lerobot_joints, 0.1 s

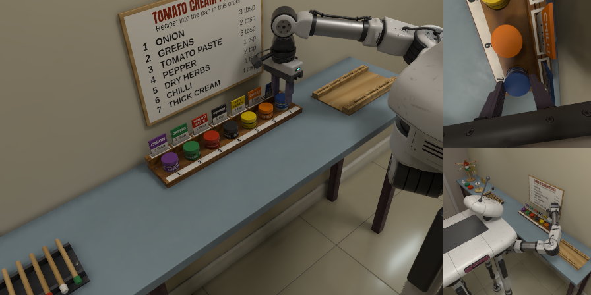R joints 64 104 -77 106 107 -99 135, 698 -70 779, 0 0 -100, 100 1 0, 41. Torso joints 364. Base. Camera 16 618 1379, 65 -43 -63, -61 -79 -8
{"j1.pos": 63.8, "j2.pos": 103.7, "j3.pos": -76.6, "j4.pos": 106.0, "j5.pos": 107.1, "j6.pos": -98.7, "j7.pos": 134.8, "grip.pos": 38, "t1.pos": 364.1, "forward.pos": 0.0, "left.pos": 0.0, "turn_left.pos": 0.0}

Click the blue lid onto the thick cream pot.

{"j1.pos": 63.8, "j2.pos": 103.2, "j3.pos": -77.0, "j4.pos": 106.1, "j5.pos": 106.6, "j6.pos": -98.4, "j7.pos": 134.8, "grip.pos": 51, "t1.pos": 364.2, "forward.pos": 0.2, "left.pos": 0.0, "turn_left.pos": 0.0}
